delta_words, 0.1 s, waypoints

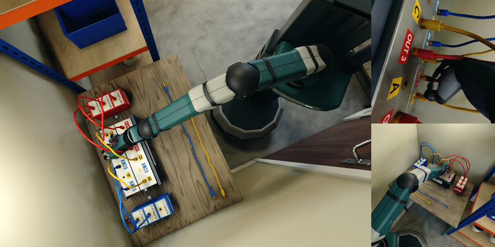R -331 903 25, -77 57 27, -38 -8 -92, 10, tips 18 29 106, 18 65 107, 7 43 73. Base. Camera 1032, -1 99 12, 100 1 0

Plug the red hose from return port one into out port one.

R left 3 up 10 away 1 tipaway 1 tipright 1 open 1t500500500i499503500m499501503 B501500501
